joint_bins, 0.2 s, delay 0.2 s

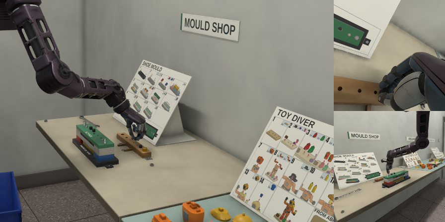R joints 2 30 -19 84 -6 -61 71, 431 -326 54, 0 0 -100, 72 -70 0, 5, tips 12 29 104, 21 45 106, 6 47 106, -8 34 52, -18 33 47. Torso joints 853. Base. Camera -592 -1534 594, 67 69 -27, 72 -69 4

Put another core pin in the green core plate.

94 143 132 176 124 118 132 0 129 128 127 128 128 128 127 127 127 128 129 127 128 128 128 129 128 128 128
